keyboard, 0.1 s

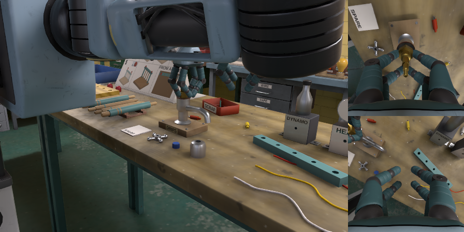R 154 127 675, 13 91 39, 95 0 -30, 19, tips 18 -18 131, 19 18 131, -19 18 131, -19 -18 131. L 42 196 853, 0 100 0, 80 0 60, 21, tips 19 18 131, 19 -19 131, -19 -7 127, -19 5 127. Base. Camera 1174, 0 30 95, 100 -1 0

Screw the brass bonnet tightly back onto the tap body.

L> a5 e11 x15
